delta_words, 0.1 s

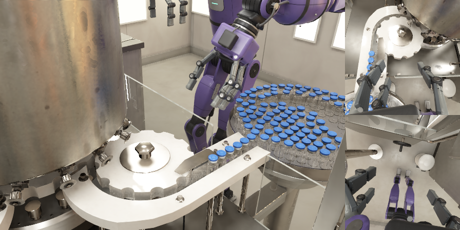R -30 275 1155, 0 100 0, -63 0 78, 128. L 83 342 700, -51 82 -27, -73 -24 64, 80. Camera 1443, 0 50 86, 100 0 0

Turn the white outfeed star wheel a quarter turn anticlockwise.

R right 0 open 1 L left 18 down 12 tipaway 0 close 40
